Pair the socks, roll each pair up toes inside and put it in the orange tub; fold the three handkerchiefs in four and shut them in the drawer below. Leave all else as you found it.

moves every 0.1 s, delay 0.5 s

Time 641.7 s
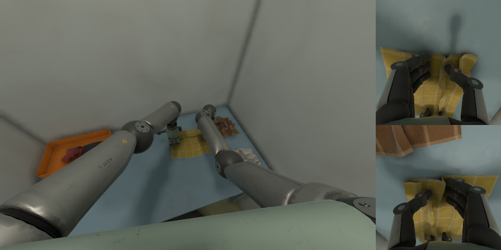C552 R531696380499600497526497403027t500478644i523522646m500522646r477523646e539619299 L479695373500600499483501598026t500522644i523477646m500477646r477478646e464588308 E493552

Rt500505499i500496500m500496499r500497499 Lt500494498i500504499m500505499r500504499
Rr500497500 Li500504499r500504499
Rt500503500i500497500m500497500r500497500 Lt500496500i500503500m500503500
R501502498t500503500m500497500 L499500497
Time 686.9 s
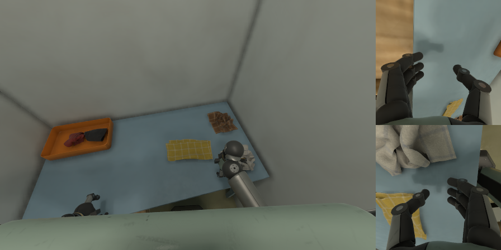C554 R548689316498600501510502400037t500472645i523526646m500526646r477526646e576639233 L404679268487593535467463587061t500541645i523461647m500461647r477461647e357557235 E497554

L506498507499498500500t500502500i500498500m500498500r500498500
L511498515498496499500
L514497520498494498500m500498500
L515497521498493498500
L515497521498493499500
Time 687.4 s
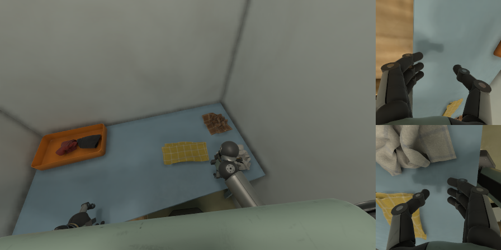C553 R544689318498600501515502401037t500472645i523526646m500526646r477526646e576639237 L402679262485593534462463585061t500541645i523461647m500461647r477461647e357557227 E494553

L514497519498494499500
L514497517497494499500
L513498517497494499500e511548505
L512498517498494499500e513545514
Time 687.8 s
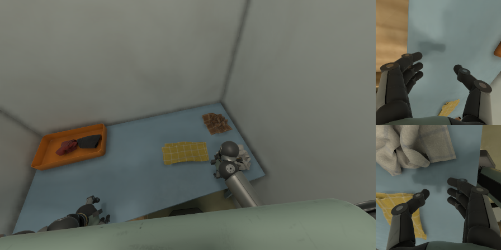C553 R544689318498600501515502401037t500472645i523526646m500526646r477526646e576639237 L406679269484594531456465583064t500542645i523459647m500460647r477459647e357559226 E494553

L511498514498495499500e513539517
L510499509498496499500e512531517
L509500507498497499500e512525519
L509499508498497500500e510522522
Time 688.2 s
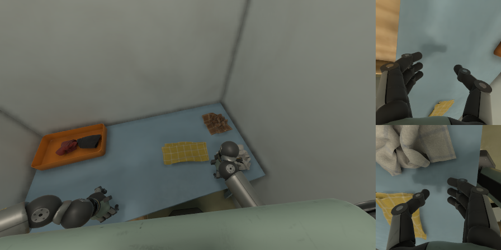C553 R544689318498600501515502401037t500472645i523526646m500526646r477526646e576639237 L413678278484595527447469579065t500542645i523459647m500460647r477459647e360573224 E494553

L510499509498497500500e508515527
L510499510498497499500e504501536
L510499510498496499500e500490543
L510499511499496499500e503486543
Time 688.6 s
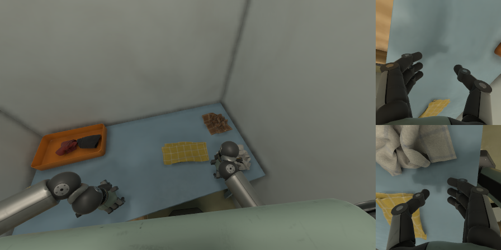C553 R544689318498600501515502401037t500472645i523526646m500526646r477526646e576639236 L417677284484596523441472576065t500542645i523459647m500460647r477459647e365589230 E494553

L511499511499496499500e505486541
L511499510498496499500e507489537
L511498511498496499500e508490534
L513498512498495499500e511492534
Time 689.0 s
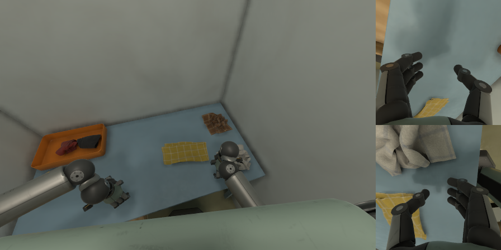C553 R544689318498600501515502401037t500472645i523526646m500526646r477526646e576639236 L421677289484597520438474574065t500542645i523459647m500460647r477459647e368595242 E494553

L521499519498492498500e518493541
L529499526498489497500e525491549
L534499529498488497500e530488552
L536500528498488497500e532485549
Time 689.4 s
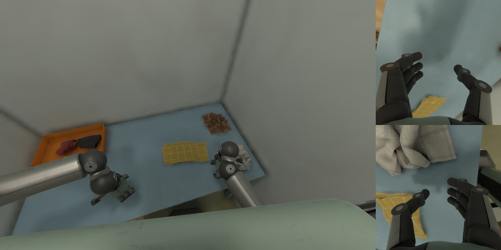C553 R544689317498600501515502401037t500472645i523526646m500526646r477526646e576639236 L425677293484597518433476571065t500542645i523459647m500460647r477459647e369589259 E494553

L537500527498487496500e535481545
L537500526498487496500e536478541
L537500525499487497500e538479537
L538500525499487497500e540481533
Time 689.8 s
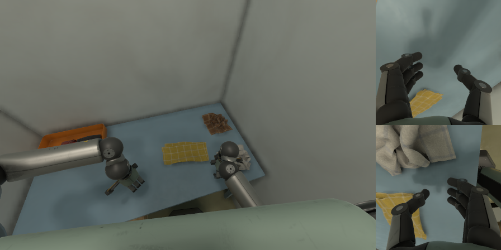C553 R544689317498600501515502401037t500472645i523526646m500526646r477526646e576639236 L435677303486598513423481561065t500542645i523459647m500460647r477459647e377585278 E494553

L538501525498487496500e536491524
L538501525498487496500e532502516
L538502524499487496500e533507513
L536503523499487496500
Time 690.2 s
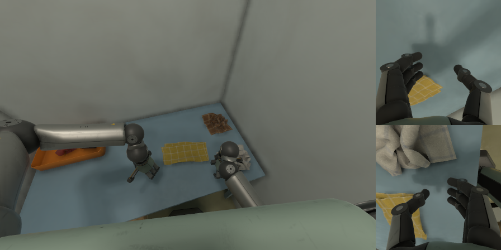C553 R544689317498600501515502401037t500472645i523526646m500526646r477526646e576639236 L451677315489599507412487545065t500542645i523459647m500460647r477459647e391578297 E494553

L536503523499487496500
L536504523499487497500
L535509522500488497500
L534514521500488497500
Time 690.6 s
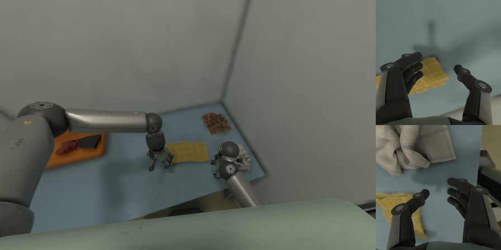C553 R544689317498600501515502401037t500472645i523526646m500526646r477526646e576639236 L467678327492600503404492527065t500542645i523459647m500460647r477459647e408573309 E494553

L530515519501489498500
L526515515501490498500
L519512511501492498500
L513508507500495499500
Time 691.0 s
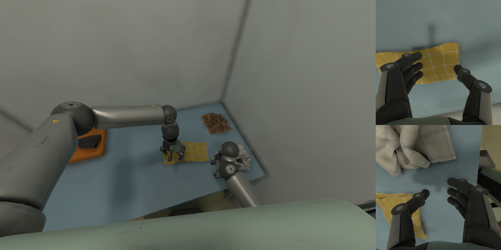C553 R544689317498600501515502401037t500472645i523526646m500526646r477526646e576639236 L483680338497600500400497507065t500542645i523459647m500460647r477459647e422577313 E494553

L506503504
hold
L499499499501500499500
hold
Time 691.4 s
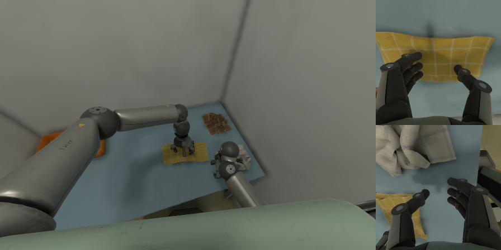C553 R544689317498600501515502401037t500472645i523526646m500526646r477526646e576639236 L496687346500600500400500491065t500542645i523459647m500460647r477459647e437583314 E494553

hold
hold
hold
L499499499
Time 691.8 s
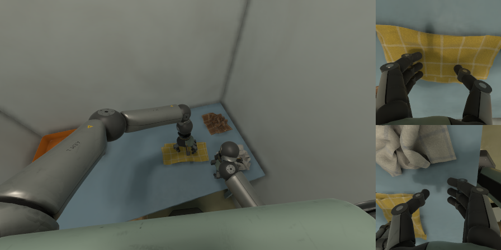C553 R544689317498600501515502401037t500472645i523526646m500526646r477526646e576639236 L498688348501600500401501488065t500542645i523459647m500460647r477459647e442584313 E494553

L498499499
hold
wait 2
L499502499
L499505499
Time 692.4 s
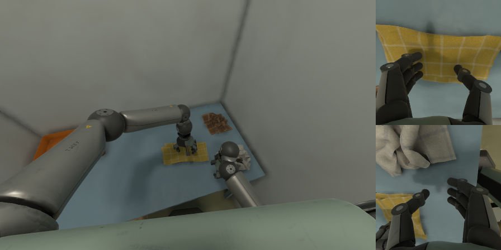C553 R544689317498600501515502401037t500472645i523526646m500526646r477526646e576639236 L498688348501600500401501488065t500542645i523459647m500460647r477459647e441584313 E494553

L499506499
L499505500
L499505500
L499506499
L499506499
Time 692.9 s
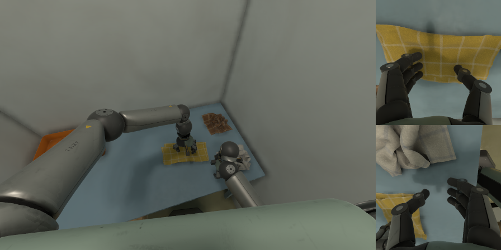C553 R544689317498600501515502401037t500472645i523526646m500526646r477526646e576639236 L498689348501600500401501488065t500542645i523459647m500460647r477459647e441584313 E494553

L499505500
hold
hold
hold
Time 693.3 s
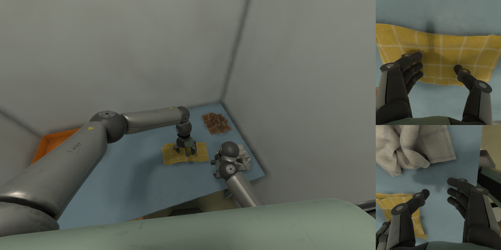C553 R544689317498600501515502401037t500472645i523526646m500526646r477526646e576639236 L498692348501600500401501488065t500542645i523459647m500460647r477459647e442586313 E494553

L499500499
L499501499
L500502498
L500502499
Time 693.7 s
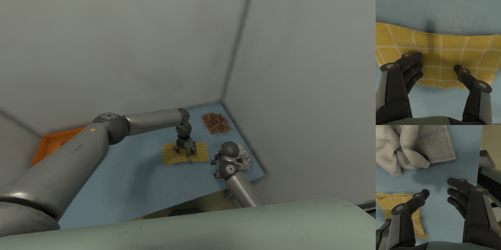C553 R544689317498600501515502401037t500472645i523526646m500526646r477526646e576639236 L498694348501600500401501488065t500542645i523459647m500460647r477459647e443587312 E494553

L499502499
L499502499
L499503499t500498500i500501500m500501500r500501500
Lt500493500i500504500m500503500r500503500
L499502499t500488499i500506500m500506500r500506500
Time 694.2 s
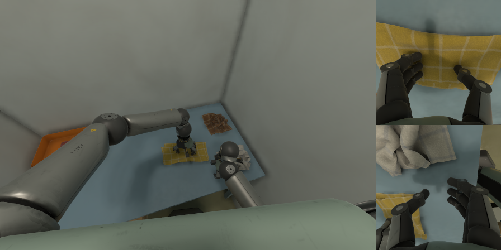C553 R544689317498600501515502401037t500472645i523526646m500526646r477526646e576639236 L497695348501600500401501488065t500542645i523459647m500460647r477459647e443588312 E494553

Lt500486498i500507499m500507499r500507499
Lt500487498i500507499m500507499r500508499
Li500506500m500507500r500507500
Lt500495500i500505500
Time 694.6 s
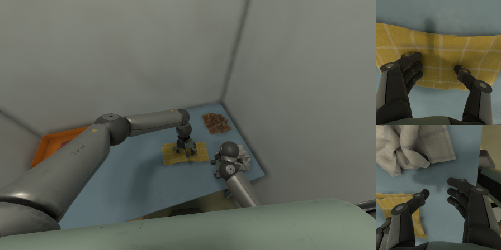C553 R544689317498600501515502401037t500472645i523526646m500526646r477526646e576639236 L498695349501600500401501488065t500542645i523459647m500460647r477459647e444588312 E494553

Lt500498500m500504500r500504500
L498502498t500500501
Lt500503501i500500501m500501500r500501500
Lt500504502i500500501
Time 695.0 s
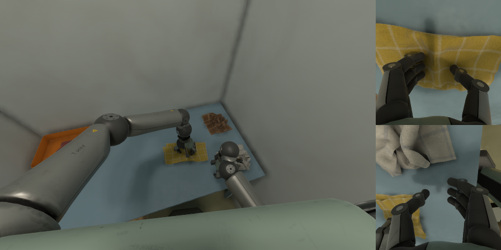C553 R544689317498600501515502401037t500472645i523526646m500526646r477526646e576639236 L498695349501600500401501488048t500532644i523466646m500465646r477465646e444588312 E494553

hold
Lt500502501i500502500m500502500r500502500
Lt500499500i500501500m500501500r500501500
Lt500494499i500504499m500503500r500503500
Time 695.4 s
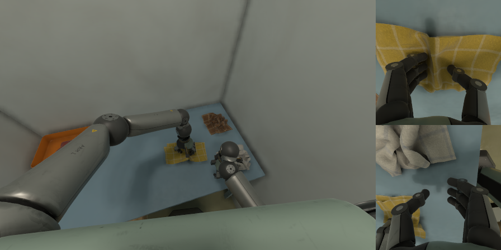C553 R544689317498600501515502401037t500472645i523526646m500526646r477526646e576639236 L498695349501600501401502488040t500527643i523470646m500470646r477470646e443588312 E494553

Lt500490498i500506499m500505499r500505499
Lt500490498m500505499
Lt500491498i500505499m500505499r500506499
Lt500493499i500505500m500505500r500505500
Li500505500m500505500r500505500
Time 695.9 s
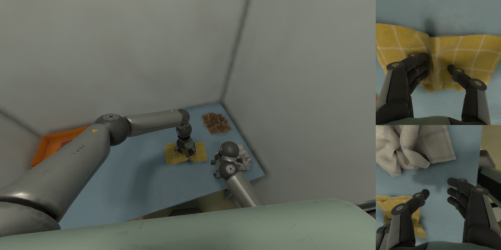C553 R544689317498600501515502401037t500472645i523526646m500526646r477526646e576639236 L498695349501600500401501488039t500528644i523471646m500471646r477471646e444588312 E494553

L498502499t500496500i500504500m500504500r500504500
Lt500498500i500503500m500503500
Lt500501502r500502501
Lt500503502i500500501m500500501r500501501
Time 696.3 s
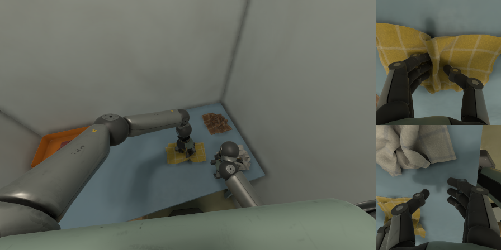C553 R544689317498600501515502401037t500472645i523526646m500526646r477526646e576639236 L498696348501600500401501488026t500519642i523476645m500475645r477475645e443588312 E494553

Lr500500501
L498503498t500505502i500499501
Lt500506502i500500501m500501501r500501501
Lt500502502i500499501m500499501r500499501
L497502498t500497500i500501500m500501500r500501500
Lt500493498i500503499m500503499r500503499
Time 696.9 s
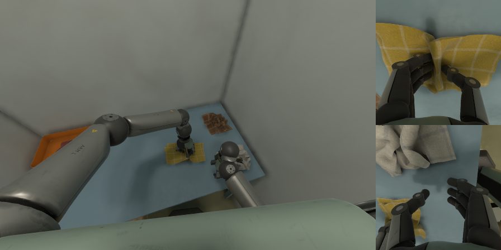C553 R544689317498600501515502401037t500472645i523526646m500526646r477526646e576639236 L498696349502600501401502488017t500515643i523481646m500480646r477480646e443588312 E494553

Lt500492497i500504499m500504499r500505499
Li500504499m500504499
L499502499t500495499i500503500m500503500r500504500
Lt500496499i500503500m500503500
Lr500502500
Lt500497500i500503500m500503500r500503500
hold
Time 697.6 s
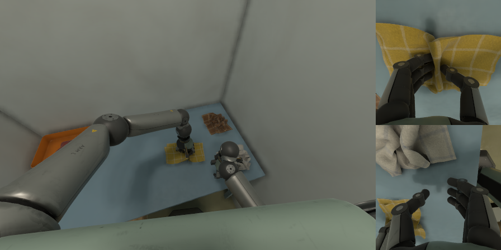C553 R544689317498600501515502401037t500472645i523526646m500526646r477526646e576639236 L498696348502600501401502488011t500511642i523483645m500482645r477482645e443588312 E494553

L497503498t500498500i500502500
Lt500497499i500502500m500503500r500502500
L497502498i500502500r500502500
Li500502500
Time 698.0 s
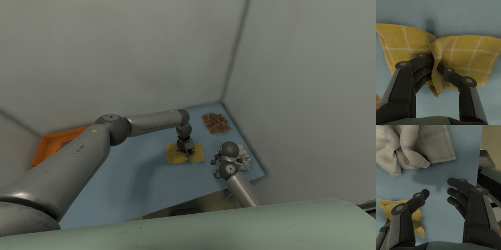C553 R544689317498600501515502401037t500472645i523526646m500526646r477526646e576639236 L498696348502600501401502488002t500506641i523487645m500487645r477486645e443588312 E494553

L498503499t500497499i500502500r500502500
Lm500503500
L498502499i500502500
Lt500496499m500504500
Lr500502500
hold
Lt500495498i500503499m500504499
hold
L499502499499499504500
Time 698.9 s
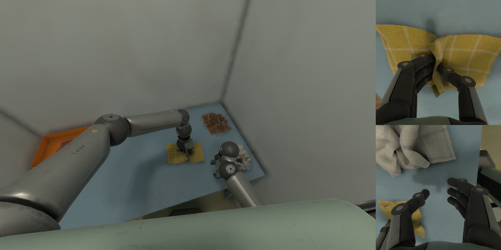C553 R544689317498600501515502401037t500472645i523526646m500526646r477526646e576639236 L498696349502600500401502488000t500506641i523489645m500487645r477489645e444588312 E494553

L501501498498499509500t500497499i500501500
L502500498498499513500t500498500m500503500r500501500
L501500498498500515500t500502501i500499501m500502500r500499501
L499501498499500514500t500509502i500495501m500498501r500495501
L497501497499500512500t500511502i500494501m500497501
L496500497499500508500t500510502i500495501r500495501
